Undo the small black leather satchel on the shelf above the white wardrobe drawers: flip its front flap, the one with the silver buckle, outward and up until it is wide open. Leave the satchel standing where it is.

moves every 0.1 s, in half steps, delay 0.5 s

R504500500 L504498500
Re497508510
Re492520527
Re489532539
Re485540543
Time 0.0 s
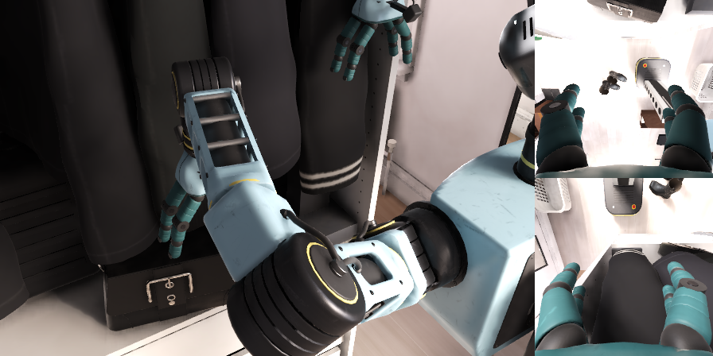C537 R546612481501600501415501448112t519434631i519566631m481566631r481434631e619579474 L482638400500600500585500553112t519566631i519434631m481434631r481566631e509597330

R502500498500502502500e485542541 Lt500494500i500506500m500506500r500494500
R493510485497506514500e503532540 L498498502508504503500t500488500i500512500m500512500r500488500
R481522467496510528500 L492496505516508505500t500488500i500512500m500512500r500488500
R474530456495512539500 L487494507523512506500t500489500i500511500m500511500r500489500
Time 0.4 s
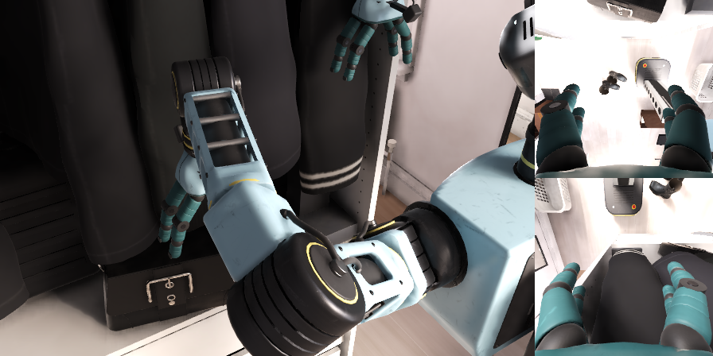C537 R546612481501600501415501448112t519434631i519566631m481566631r481434631e619581476 L482638400500600500585500553112t519566631i519434631m481434631r481566631e509597330

R472532450493514541500 L487492507525514508500t500489500i500511500m500511500r500489500
R470534450493514543500 L487492509525514508500t500489500i500511500m500511500r500489500
R468536452491514543500 L485492511527512508500t500489500i500511500m500511500r500489500
R468536454491514543500 L485494511525512508500t500489500i500511500m500511500r500489500
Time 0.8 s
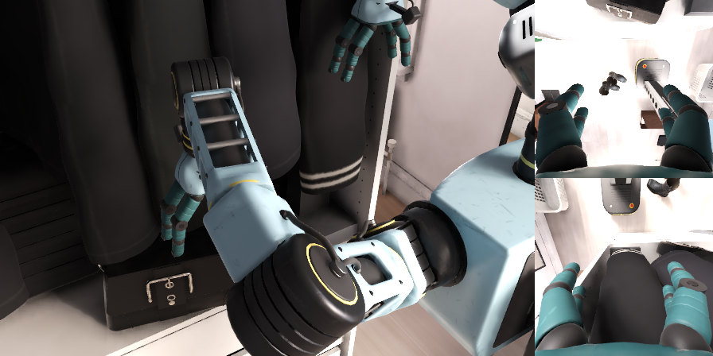C537 R545613480497600500414497449112t519434631i519566631m481566631r481434631e617587483 L481638401500600502586499552099t519557631i519442631m481442631r481558631e509598330

R468536454491514541500e531506514 L485494511525512508500t500489500i500511500m500511500r500489500
R468534452493514541500 L487494511525514508500t500488500i500511500m500511500r500489500
R468536452493514543500 L487494509525514506500t500488500i500512500m500512500r500488500
R466536453493514543500 L487494507525512506500t500494500i500511500m500511500r500489500
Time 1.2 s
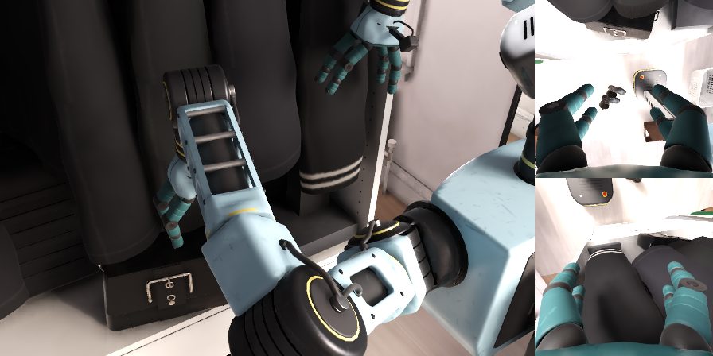C537 R539619472473596499413475457112t519434631i519566631m481566631r481434631e624589489 L478637402497598517590495544073t519544631i519455631m481455631r481546631e510603326

R466538455491514543500 L485494509525512508500t500496500i500506500m500506500r500494500
R466538455491514543500 L485494511525512508500t500498499i500502499m500502499r500498499
R466538455493514543500 L485494511525514508500t500493498i500508497m500508497r500492497
R466538455493512541500 L485494509527514506500t500499500i500502500m500502500r500498500
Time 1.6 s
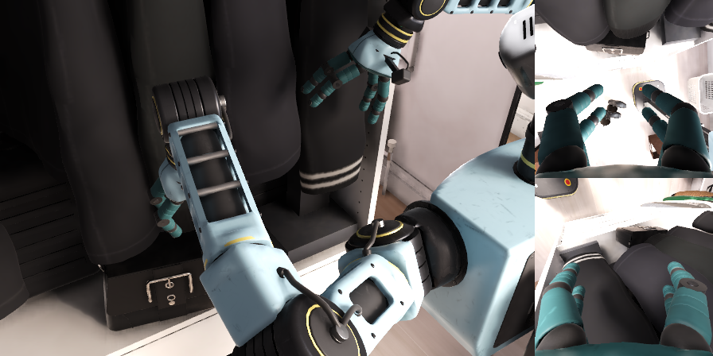C537 R531625465450587500419453466112t519434631i519566631m481566631r481434631e630590491 L475636405495594532593493536046t519529631i519467632m481467632r481533632e510608323

R466540455493512541500 L485494509527512508500
R466542455493512541500 L485494509527512508500
R464542457493514541500 L485494511525512508500
R465540459493514543500 L485494511525512508500
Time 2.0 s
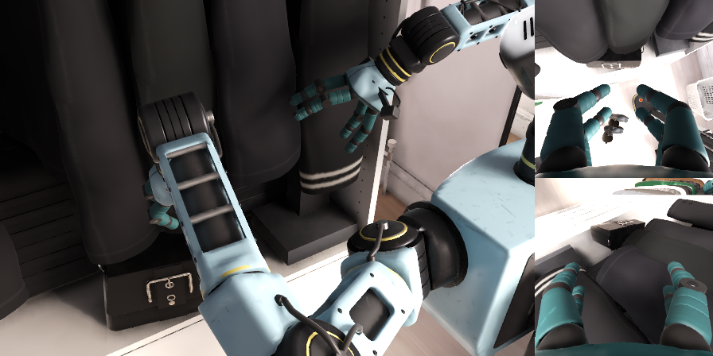C537 R524632457430571502431433475112t519434631i519566631m481566631r481434631e631590491 L472636407494588546596492528033t519523631i519475631m481475631r481525631e511614320

R463538459493514543500 L485494511525512506500
R461538459494514545500 L485494511525512506500
R460538457493514543500e398572484 L485494509525514506500
R460538457493514543500e399572470 L487496509525514508500
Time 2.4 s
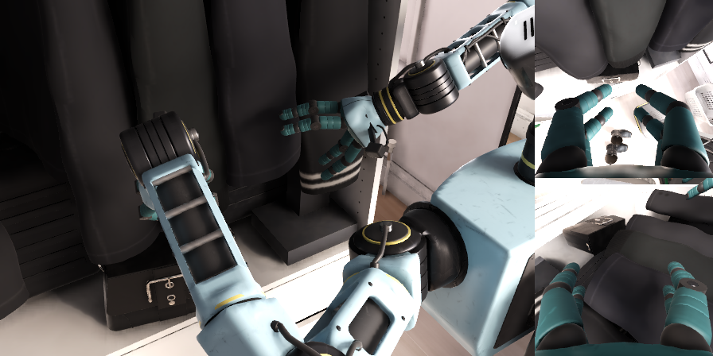C537 R518637451417555506445419481112t519434631i519566631m481566631r481434631e626587488 L469635409495581559598492520030t519523631i519477631m481477631r481523631e512619318

R460538457493514543500e402572458 L485496509525512508500
R461540459495516543500 L485494509527512508500
R461540461495516543500e412594447 L485494511527512508500
R459542463495516543500e421606446 L485494511525512508500
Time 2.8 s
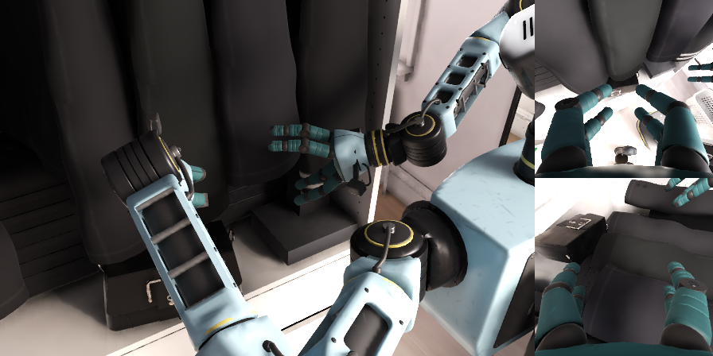C537 R509644443406531513468406488112t519434631i519566631m481566631r481434631e612597489 L466634412498570571599493510030t519523631i519476631m481476631r481524631e511624317

R461540465495514541500e433612443 L487496511523512506500
R476528474496510530500e456580455 L492496507516508505500
Re480542477
hold
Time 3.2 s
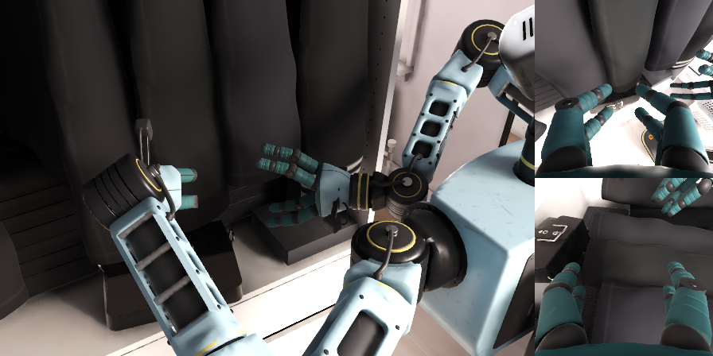C537 R501650436402507520491401494112t519434631i519566631m481566631r481434631e595609483 L462633414501558581600496501030t519523631i519476631m481476631r481524631e510628317

hold
L506498502
hold
hold
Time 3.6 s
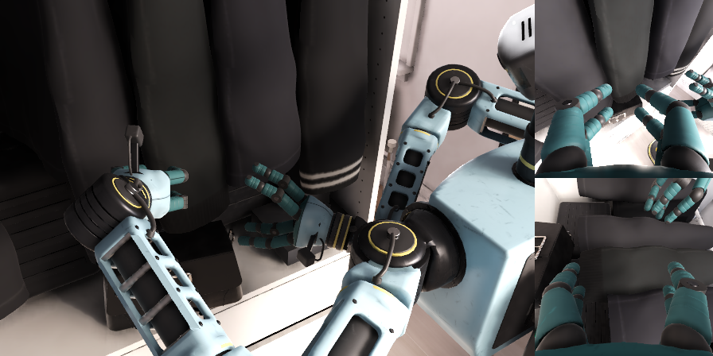C537 R495655431405487528512401497112t519434631i519566631m481566631r481434631e583626475 L460632416505548588600500495030t519523631i519476631m481476631r481524631e509632317

hold
L506498498
hold
hold
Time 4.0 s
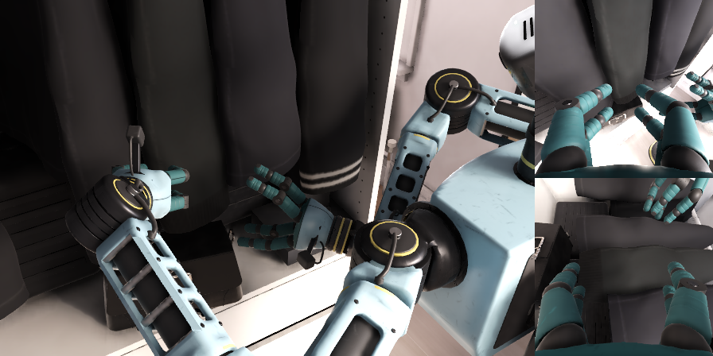C537 R495656431405486528514401496112t519434631i519566631m481566631r481434631e582628474 L460632416505547588600500495030t519523631i519476631m481476631r481524631e509633317

hold
hold
hold
R502504498 L504504500
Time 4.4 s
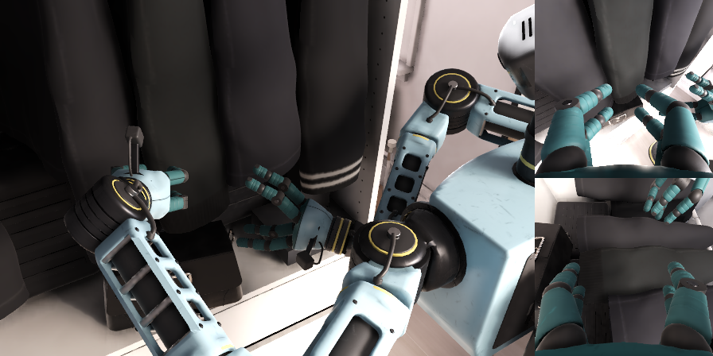C537 R495656431405486528513401496112t519434631i519566631m481566631r481434631e582628474 L460632416505547588600500495030t519523631i519476631m481476631r481524631e509633317

R504514500e498514496 L504512500e498514502
R504526500e498528496 L504524500e498528502
R504538500e500542498 L504538500e496542502
R502548500e500552498 L504548500e498550502
R502560500e498560498 L504560500e500558502
R504564500e498560496 L504562500e502556500
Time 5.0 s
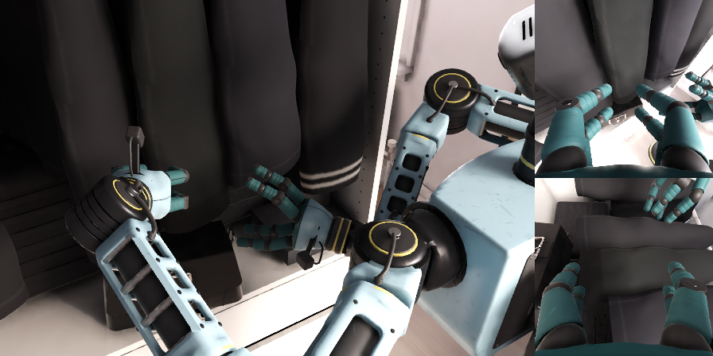C537 R495656431405486528513401496112t519434631i519566631m481566631r481434631e582628474 L460632416505547588600500495030t519523631i519476631m481476631r481524631e509633317

R504562498e498560496 L504562500e500554500
R504556498e498558498 L504556498e500552502
R504546498e500550498 L504546498e498548500
R504548500e500550498 L504548500e498550500
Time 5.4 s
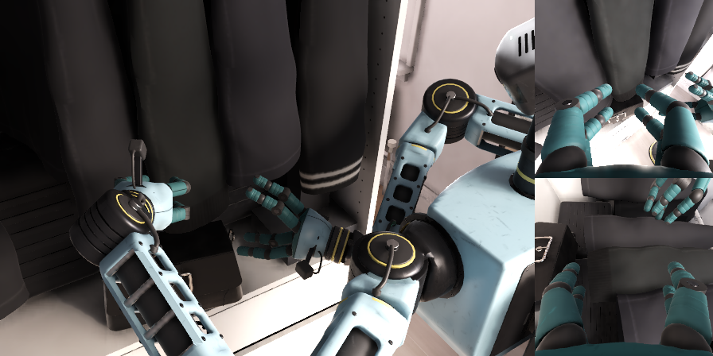C537 R495662431405486528513401496112t519434631i519566631m481566631r481434631e582634474 L460638416505547588600500495030t519523631i519476631m481476631r481524631e509639317

R504552500e500552498 L504552500e498554502
R504556500e500558498 L504554500e498558502
R502554500e500558498 L502554500e498558502
R502554500e500558498 L502552500e498556502
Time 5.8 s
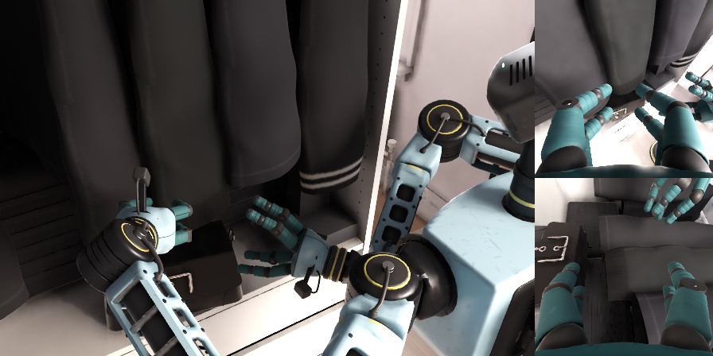C537 R495672431405486528514401496112t519434631i519566631m481566631r481434631e582645474 L460648416505547588600500495030t519523631i519476631m481476631r481524631e510649317

R504556500e500558498 L504556500e498556500
R504554500e500558498 L504554500e498558500
R504556500e500558498 L504556498e498558500
R502556500e498558498 L504556498e500556502
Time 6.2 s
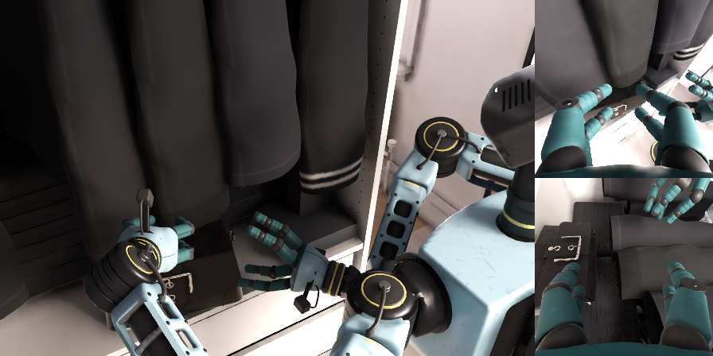C537 R495682431405486528513401496112t519434631i519566631m481566631r481434631e582654474 L460658416505547588600500495030t519523631i519476631m481476631r481524631e510658317

R502550500e498552498 L504550500e500550502
R504542498e500544498 L504542500e498544500
R504542498e500546498 L504542500e496546502
R504546498e500550498 L504546500e496552502
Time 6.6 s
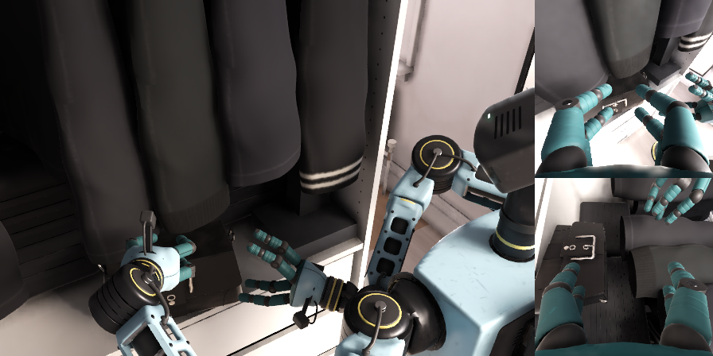C537 R495692431405486528513401496112t519434631i519566631m481566631r481434631e582664474 L460668416505547588600500495030t519523631i519476631m481476631r481524631e510668317

R502546500e500552500 L502546500e494556502
R502538500e500544500 L502538500e496550504
R502526500e500530500 L502524500e496534504
Re500514498 L504512500
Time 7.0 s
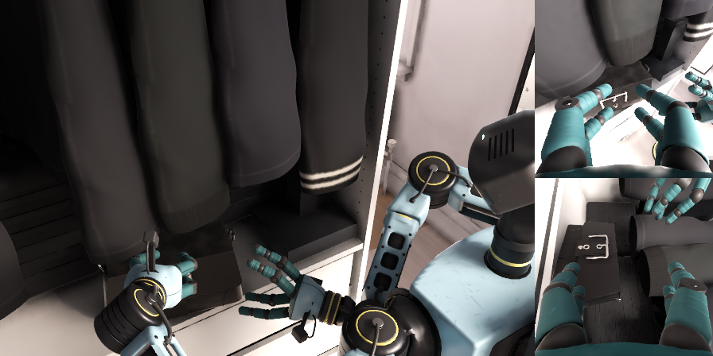C537 R495701431405486528513401496112t519434631i519566631m481566631r481434631e582673474 L460677416505547588600500495030t519523631i519476631m481476631r481524631e510677317

hold
R504500500
hold
hold
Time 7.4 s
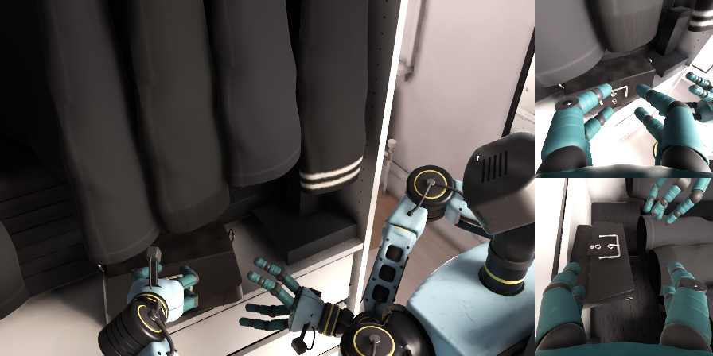C537 R495709431405486528513401496112t519434631i519566631m481566631r481434631e582681474 L460685416505547588600500495030t519523631i519476631m481476631r481524631e509686317

R493504509500502500500e500520504 L501500542t500495500i500506500m500506500r500494500
R481506518500504500500e503534510 L499500584498502500500
R472510524500504500500e503548512 L497502619t500495500i500506500m500506500r500494500
R470510528500504500500e503548508 L496502625496500500500t500495500i500506500m500506500r500494500
R472508526500504500500e505548508 L497504619t500495500i500506500m500506500r500494500
